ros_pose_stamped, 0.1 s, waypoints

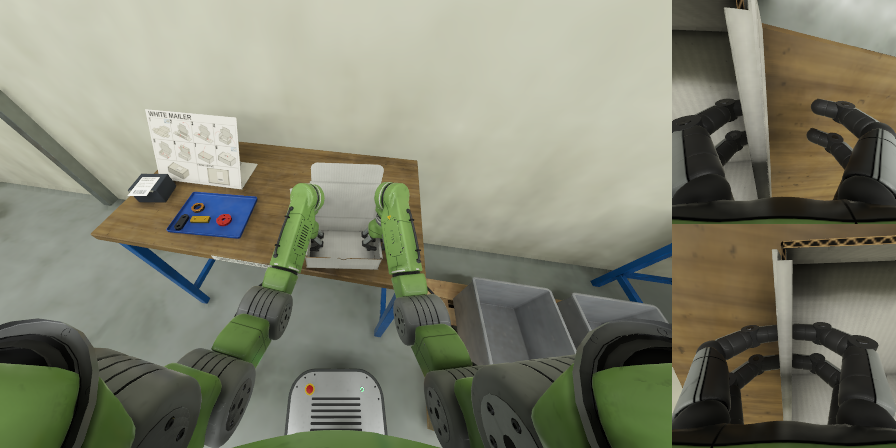R 544 -150 34, 1 1 -100, 2 100 1, 5, tips 18 -8 129, 18 13 129, -18 13 130, -18 -8 129. L 552 121 25, 1 17 -99, 2 99 17, 51, tips 18 34 134, 18 -32 134, -18 -32 134, -18 34 134. Base. Head 0 52. Camera 107 0 722, 62 0 -79, 0 -100 0
right_pose: {position: {x: 0.5435, y: -0.1501, z: 0.0335}, orientation: {x: 0.010, y: 1.000, z: 0.006, w: 0.004}}
right_gripper: {position: 0.0047}
right_thumb: {thumb_x: 0.0179, thumb_y: -0.0078, thumb_z: 0.1286}
right_index: {index_x: 0.0184, index_y: 0.0129, index_z: 0.1292}
right_middle: {middle_x: -0.0184, middle_y: 0.0131, middle_z: 0.1295}
right_ring: {ring_x: -0.0184, ring_y: -0.0079, ring_z: 0.1290}
left_pose: {position: {x: 0.5522, y: 0.1212, z: 0.0252}, orientation: {x: 0.011, y: 0.996, z: 0.083, w: 0.002}}
left_gripper: {position: 0.0507}
left_thumb: {thumb_x: 0.0183, thumb_y: 0.0343, thumb_z: 0.1339}
left_index: {index_x: 0.0184, index_y: -0.0324, index_z: 0.1336}
left_middle: {middle_x: -0.0184, middle_y: -0.0323, middle_z: 0.1336}
left_ring: {ring_x: -0.0184, ring_y: 0.0343, ring_z: 0.1337}
base: {forward: 0.0000, left: 0.0000, turn_left: 0.000}
head: {pan: 0.000, tilt: 0.907}

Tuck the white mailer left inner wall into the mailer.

right_pose: {position: {x: 0.5417, y: -0.1552, z: 0.0264}, orientation: {x: 0.012, y: 1.000, z: 0.002, w: 0.001}}
right_gripper: {position: 0.0000}
right_thumb: {thumb_x: 0.0181, thumb_y: 0.0042, thumb_z: 0.1203}
right_index: {index_x: 0.0184, index_y: -0.0105, index_z: 0.1132}
right_middle: {middle_x: -0.0184, middle_y: -0.0114, middle_z: 0.1134}
right_ring: {ring_x: -0.0184, ring_y: 0.0137, ring_z: 0.1125}
left_pose: {position: {x: 0.5541, y: 0.1264, z: 0.0269}, orientation: {x: 0.010, y: 0.996, z: 0.085, w: 0.002}}
left_gripper: {position: 0.0367}
left_thumb: {thumb_x: 0.0183, thumb_y: 0.0342, thumb_z: 0.1337}
left_index: {index_x: 0.0184, index_y: -0.0240, index_z: 0.1320}
left_middle: {middle_x: -0.0184, middle_y: -0.0239, middle_z: 0.1316}
left_ring: {ring_x: -0.0184, ring_y: 0.0344, ring_z: 0.1336}
base: {forward: -0.0005, left: -0.0003, turn_left: 0.000}
